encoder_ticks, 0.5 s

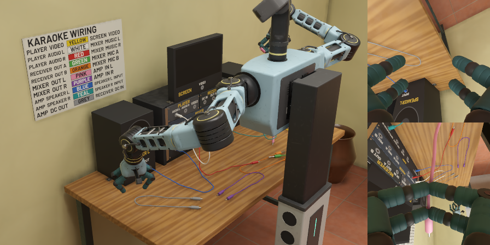R joints 85 107 -61 112 130 -97 -150, 327 -385 450, 13 50 -86, -97 26 0, 0, tips 19 -4 108, 19 6 108, -19 6 107, -19 -7 107. L joints 84 122 -106 119 94 -55 -127, 291 485 191, 27 -16 -95, 51 86 0, 57, tips 19 36 119, 19 -37 119, -19 -37 119, -19 36 119. Torso joints 815. Base. Camera -705 1323 1015, 61 -67 -41, -74 -67 -1
3014,3267,1355,3327,3524,940,345,0,19,-4,108,19,6,108,-19,6,107,-19,-7,107,3004,3436,843,3407,3113,1418,599,57,19,36,119,19,-37,119,-19,-37,119,-19,36,119,815,0,0,2048

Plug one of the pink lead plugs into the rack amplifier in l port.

3052,3237,1419,3369,3637,970,472,0,19,6,98,19,-10,92,-19,-8,94,-19,7,94,3004,3436,843,3407,3114,1418,598,57,19,37,119,19,-37,119,-19,-37,119,-19,36,119,815,0,0,2048
